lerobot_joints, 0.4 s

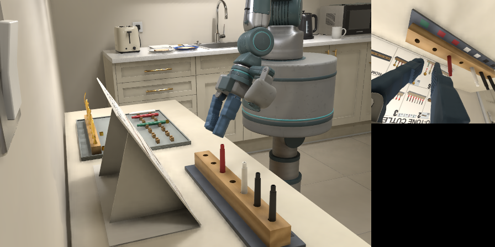R joints -49 42 122 51 -20 -18, 445 382 137, 51 18 -84, -25 97 5, 22. Torso joints 275. Base. Camera 785 1216 444, -28 -91 -30, -95 30 -4
{"j1.pos": -49.4, "j2.pos": 41.9, "j3.pos": 122.1, "j4.pos": 51.4, "j5.pos": -20.2, "j6.pos": -18.1, "grip.pos": 25, "t1.pos": 275.3, "forward.pos": 0.0, "left.pos": 0.0, "turn_left.pos": 0.0}

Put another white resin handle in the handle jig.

{"j1.pos": -34.0, "j2.pos": 37.6, "j3.pos": 125.4, "j4.pos": 36.9, "j5.pos": -2.3, "j6.pos": -14.0, "grip.pos": 25, "t1.pos": 275.2, "forward.pos": 0.1, "left.pos": -0.2, "turn_left.pos": 0.0}
